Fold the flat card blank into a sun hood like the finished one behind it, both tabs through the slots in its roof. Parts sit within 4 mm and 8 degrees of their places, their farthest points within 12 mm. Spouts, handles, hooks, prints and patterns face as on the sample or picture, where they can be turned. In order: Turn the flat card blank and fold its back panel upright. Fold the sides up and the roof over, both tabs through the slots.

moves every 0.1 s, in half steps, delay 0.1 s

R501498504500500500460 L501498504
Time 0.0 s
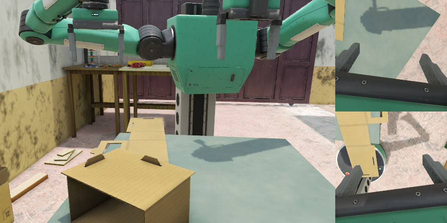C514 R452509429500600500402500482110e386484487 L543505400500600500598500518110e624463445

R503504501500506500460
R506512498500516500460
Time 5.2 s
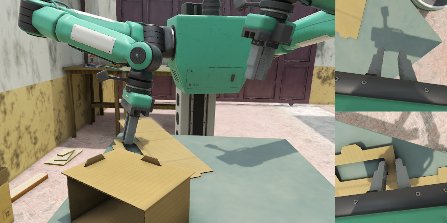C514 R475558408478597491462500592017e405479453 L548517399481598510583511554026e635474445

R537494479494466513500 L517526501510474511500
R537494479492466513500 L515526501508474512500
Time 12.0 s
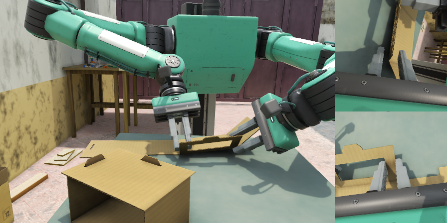C514 R509553387514571431401515495017e416480441 L537552391441561553489430570026e620510440

L503498503500500500474
hold
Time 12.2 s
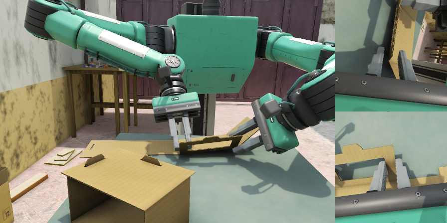C514 R509553387514571431401515495017e416480441 L537552391441561553489430570026e620510440

hold
hold
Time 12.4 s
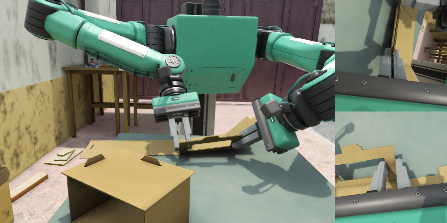C514 R509553387514571431401515495017e416480441 L537552391441561553489429570002e620510440

R501498502500500500513
L501498502498500501500
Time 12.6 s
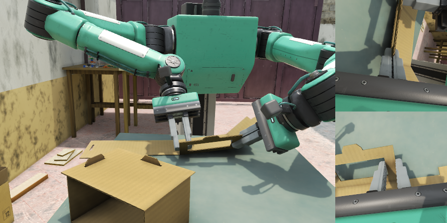C514 R509553387514571431401515495028e416480441 L537552391441561553489429570001e620510440

hold
hold
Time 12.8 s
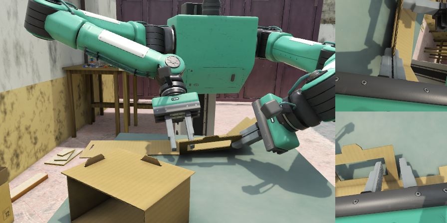C514 R509553387514571431401515495030e416480441 L537552390441561553490430570001e620510440

R501496504
R499490511
R494480519 L503500503498500501500
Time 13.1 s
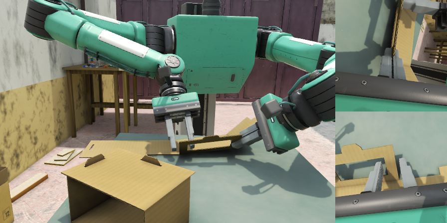C514 R509553387514571431401515495030e416480441 L537552390441561553490430570001e620510440

R475462527505498496500 L506502504491498503500
R458450533513496494500 L506504504483498506500
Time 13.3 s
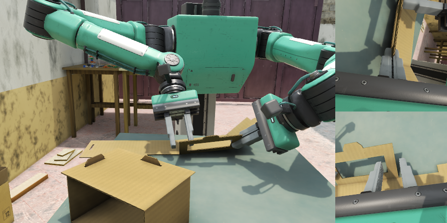C514 R507550390515572432401516495030e411479446 L537552390440561552490430571001e623510440

R440448535520494489500 L504504507475500508500e538496506
R426452531525492487470 L506504506469502508500
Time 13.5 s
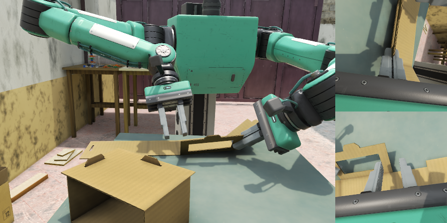C514 R503546392517574435402518494030e407479450 L537553391439563548491434574001e625510441

R422466524527490485500 L507504508466502505500
R424484517525490485500 L505504509464500506500
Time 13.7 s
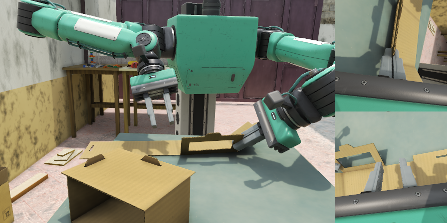C514 R495541396523579443403524493024e398480462 L538554391437566541494443582001e630509442

R417492515525490487500 L504502507462500506500
R410496514527490487500 L505498509462500506500
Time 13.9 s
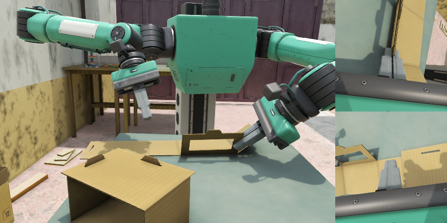C514 R486539398530582452405530492000e391485474 L538554392435569532495454589001e637509444

R403496512529490486500 L504496511462500506500
R403496512529488486500 L503496509464500506500
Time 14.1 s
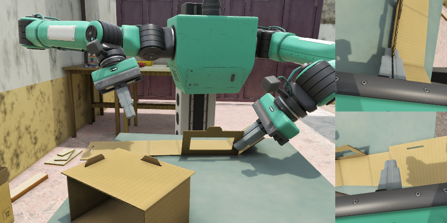C514 R476538399537585462407536491000e387490483 L538554393433571521496468595001e642509446

R405498511529488486500 L505496509465498508500
R410504509529490486500 L505496509467498509500
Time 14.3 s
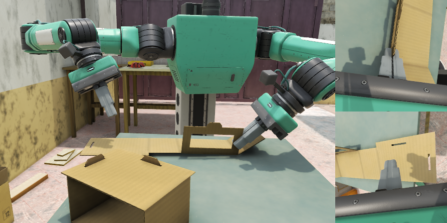C514 R465538400543586474410543491000e385494489 L538554394432572511496481598001e647509448

R423526509529490486500 L503498509476498510500
R435548507525490487500 L503498508484498510500
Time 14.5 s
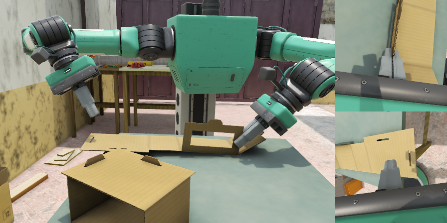C514 R454538401550585485413549493000e384496492 L539554394429571501496494600001e652509451

R451556506520492491500
R468554506513494496500 L503498501497500503500
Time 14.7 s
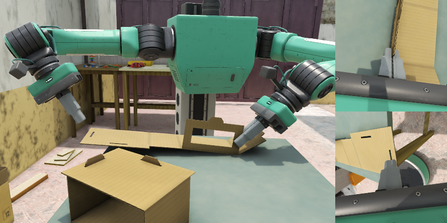C514 R447543402555583496417555494000e384496492 L539554395427568496495500600001e655510453

R499542504506498498500
R525532504
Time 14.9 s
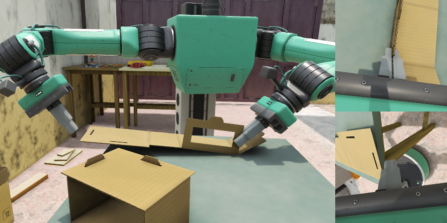C514 R443551402558582502418558496000e385496490 L539554395426567495495501600001e656511453

R533520504501500502500
R535506503500500500510
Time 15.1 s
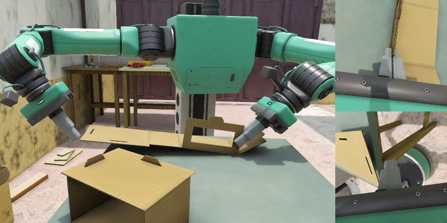C514 R445554402558582502418558496000e385495489 L539554395426567495495501600001e656511453

R535464503499500496508 L501498502501500497500
R533424504499500492522 L499498503500500494500
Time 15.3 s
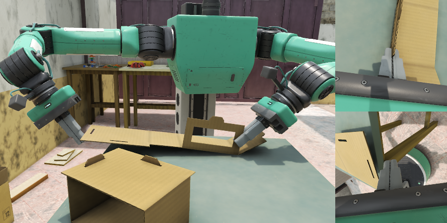C514 R449555402558582503418558496010e386495487 L539554395426567495495501600001e656511453

R537414504501500485500 L497500503499500490500
R541424503502500480540 L497500503500500487500
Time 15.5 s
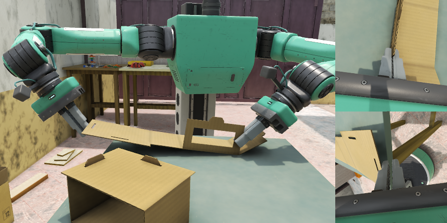C514 R452547403560580502420560496006e385495488 L539553395427569495495501600001e655510452

R547442503501500478540 L498500501500500487500
R554456503501500477540 L498500501500500487500
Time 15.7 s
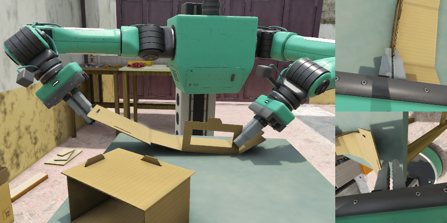C514 R457539403566575503425566496006e385494488 L539554395431572495495501600001e653507451

R565466505500500481540 L499500503501500491500
R578472505499500485540 L499502503500500494500
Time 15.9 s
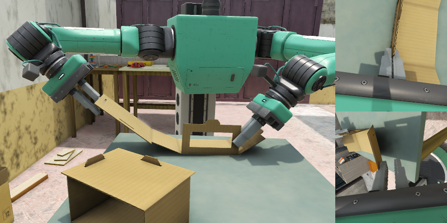C514 R462534403572569503431572497024e386494487 L538554395434575496495501600001e652505450

R595490506500500487540 L497502503
R599510507501500489540 L501504502
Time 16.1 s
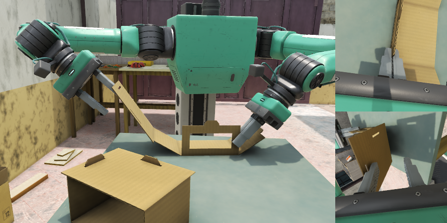C514 R473531404576564504436576496057e387492482 L538554395437577496495501600001e651503449

R599520507501500489532e518482454 L503504501499500498500
R593522507499500492500
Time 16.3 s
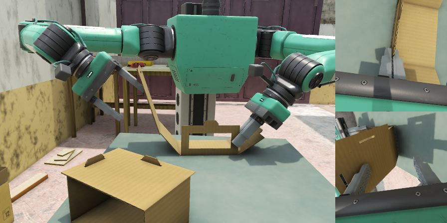C514 R485533404579561504439579497097e389491477 L538554395436577496495501600001e651503449

R589520506498500494500
R584520505499500496497
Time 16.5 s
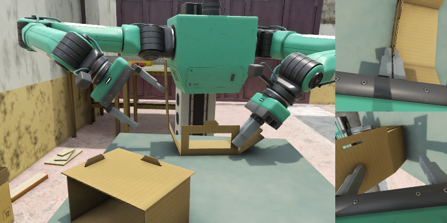C514 R492535405580559504441580497100e390490474 L538554395436577496495501600001e651503449

R575520504
R565522504499500498480
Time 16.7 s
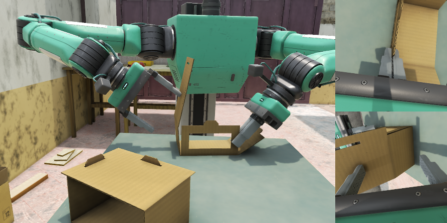C514 R502537405581558504442581497097e393489469 L538554395436577496495501600001e651503449

R542518505500502500500
R520512504500502506483
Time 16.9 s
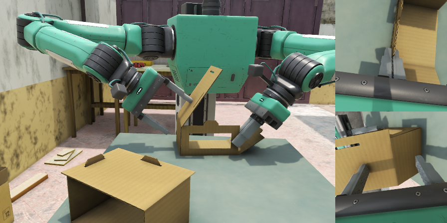C514 R509540405582558504442582497077e396489463 L538554395436577496495501600001e651503449

R507504502499500515500
R499502503498498526500
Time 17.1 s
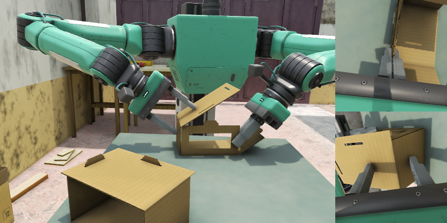C514 R511541405581559504441581497060e397488461 L538554395436577496495501600001e651503449

R501500502498500530500
R503498501498500530500e528454471
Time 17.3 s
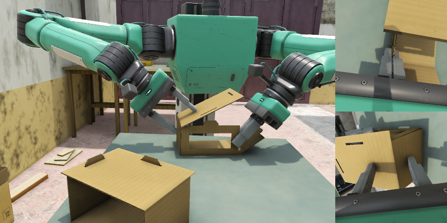C514 R511542405573569504431573496060e400483458 L538554395436577496495501600001e651503449

R506496500498500526500
R509494501499500522500
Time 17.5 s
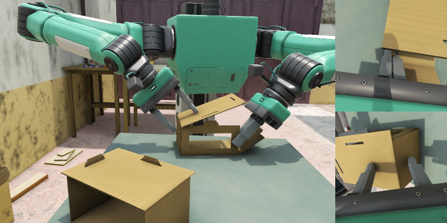C514 R511542406567575503425567496060e401480457 L538554395436577496495501600001e651503449

R505496503500500513500
hold
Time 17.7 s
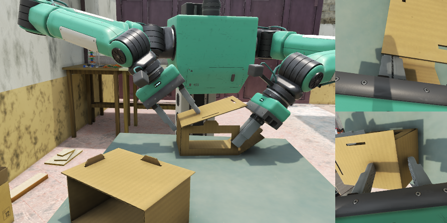C514 R512542405560580503420560496060e404476455 L538554395436577496495501600001e651503449

R501498502
hold
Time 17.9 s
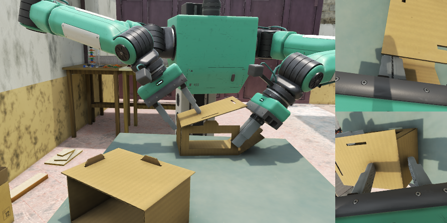C514 R512542405558581503419558496060e405476454 L538554395436577496495501600001e650503449

hold
hold
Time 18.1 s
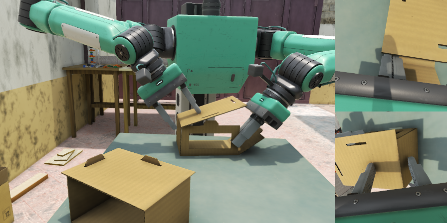C514 R512542405558581503419559496060e405476454 L538554395436577496495501600001e651503449

R503500501
R505500503
hold
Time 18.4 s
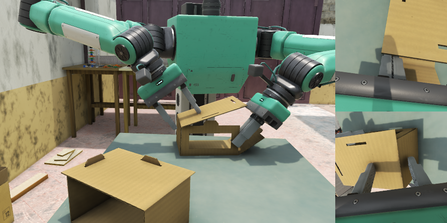C514 R512542405559581503419559496060e405476454 L538554395436577496495501600001e651503449

hold
R501498502
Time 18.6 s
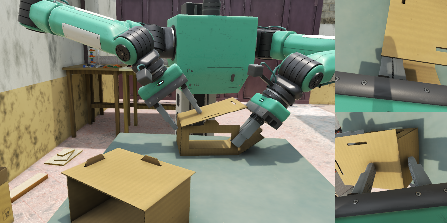C514 R512542406558581503419559496060e405476454 L538554395436577496495501600001e651503449

hold
R503498501499500503500
R503498501499500509500 L501504502501500497500
R505500503499500515500e515494482
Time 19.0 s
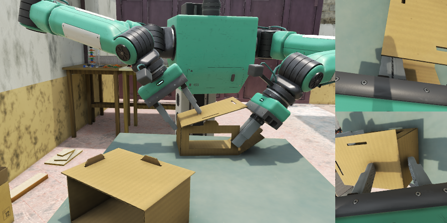C514 R512542405557582502418557496060e406474453 L538554395436577496495501600001e650503449

R505500503499500522500
R505500503499500522500
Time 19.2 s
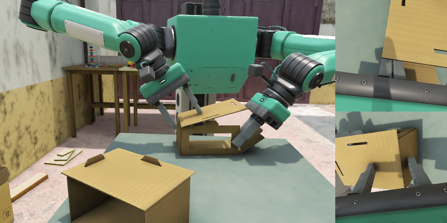C514 R513542405553585502415553496060e406474452 L538554395436577496495501600001e650503449

R505500503499500517500
R504500501500500513500
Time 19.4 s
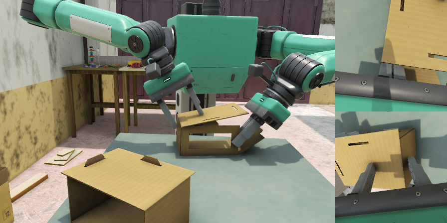C514 R513542406544590502411545496060e411471449 L538554395436577496495501600001e650503449

R503498501
hold
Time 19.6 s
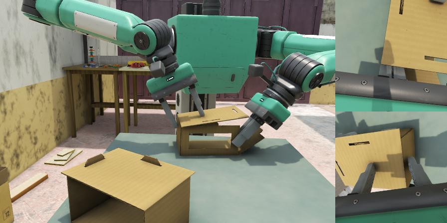C514 R514542405541591502409541496060e412470448 L538554395436577496495501600001e650503449

hold
hold
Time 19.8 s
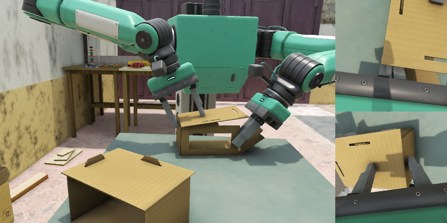C514 R513542405541591502409541496060e412470448 L538554395436577496495501600001e650503449

L503502503500500500519
L505496503501500502540
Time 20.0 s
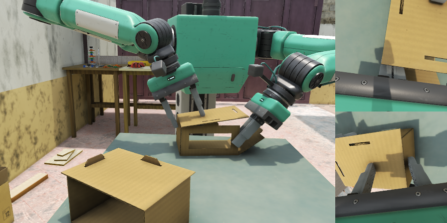C514 R513542405541591502409541496060e412470448 L538554395436577496495501600005e651504449

L516480503500500500540
L529460505500500500533
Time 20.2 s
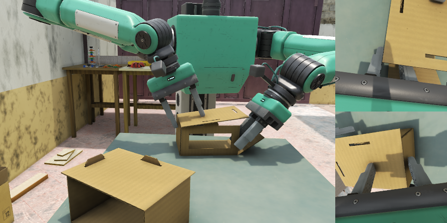C514 R513542405541591502409541496060e412470448 L539554395436577497495500600039e651504449

R501498504499500498500 L544452512499500503500
L558456523499500504500
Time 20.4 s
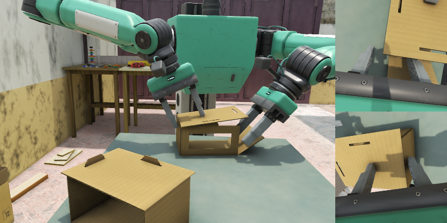C514 R513542405541591502409541496060e412470448 L542549395436576497495500600061e653502451

L566470539501500510500e565498543
R503500501499500498500 L568486551501500515500
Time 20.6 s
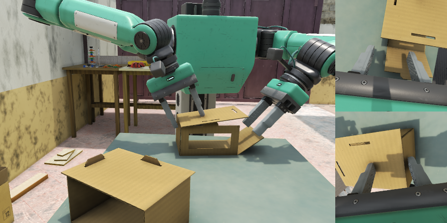C514 R513542406542591502409542496060e411470448 L551544400433574497495500600061e664500457

L562510551500500513500
R501500502500500500500 L550530542499500511500
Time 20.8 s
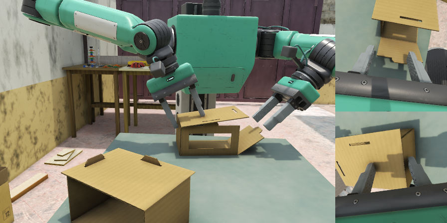C514 R513542406543590502410543496060e411470449 L557544404430571496495500600061e668501461

L530548526499500509500
L506560511500500506500
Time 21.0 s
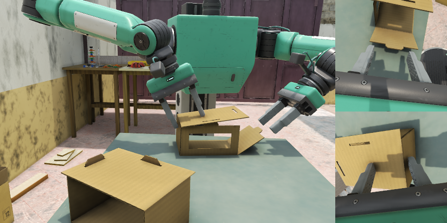C514 R514542406543590502410543496060e411471449 L562550408427568496495501600061e676507468

L473550503
L449526500
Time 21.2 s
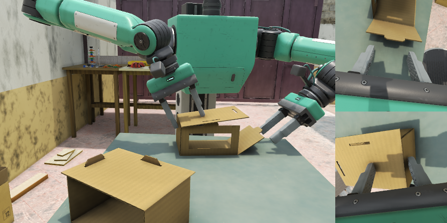C514 R514542406543590502410543496060e411471449 L561555408426567496495500600061e676510469

L449496498
L460472499500500500500
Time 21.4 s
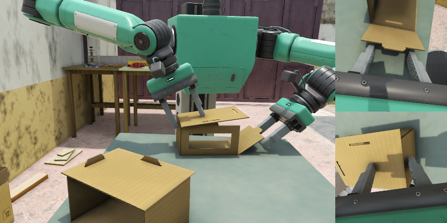C514 R513542405543590502410543496060e411471449 L555557408426567496495500600061e672512466

L464466499
L465472501
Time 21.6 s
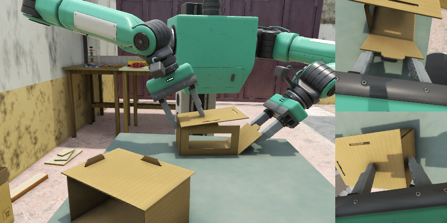C514 R513542405543590502410543496060e411471448 L551553408426567496495500600061e669510463

L464480499e473484475
L468488500
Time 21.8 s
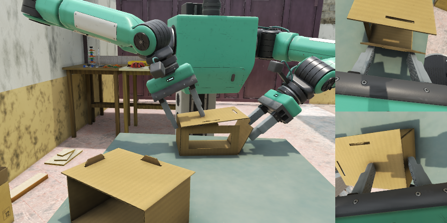C514 R513542406543590502410543495060e411471449 L545550408426567496495500600061e665508459

L484494501
L495496504
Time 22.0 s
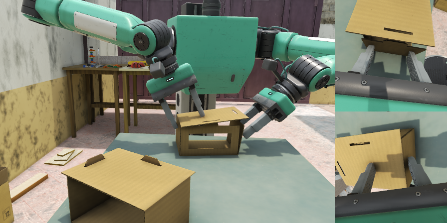C514 R513542405543590502410543496060e411471449 L543550407426567496495500600061e664507458

hold
hold
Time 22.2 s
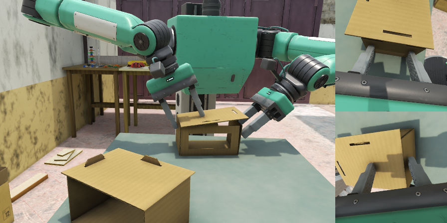C514 R513542405543590502410543496060e411471449 L543550408426567496495500600061e664507458

R501502502 L501500502
R501506502
R499508503
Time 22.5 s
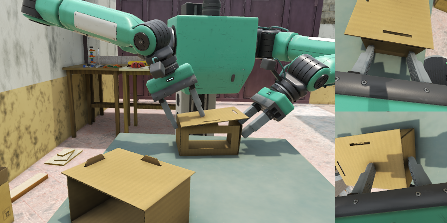C514 R513543405543590502410543495060e411471449 L543550408426567496495500600061e664507458

R497510503 L498498501
hold
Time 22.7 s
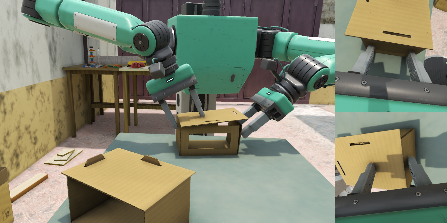C514 R513543405543590502410543495061e411471449 L543550408426567496495500600061e664507458

R496506501 L496498501
L494498502
